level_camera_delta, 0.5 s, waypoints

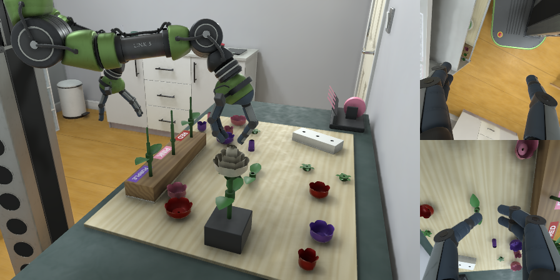R 55 332 740, 0 100 0, -92 0 38, 27, tips 0 -23 145, 12 22 146, -12 21 146. L -333 440 1173, 15 99 0, -99 15 1, 126, tips 0 75 145, 12 -74 147, -12 -74 147. Base. Camera 1308, 0 42 91, 100 0 0

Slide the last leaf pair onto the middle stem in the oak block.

R558576514501503499500t500500500i500500500m500500500 L500500500 B500500500
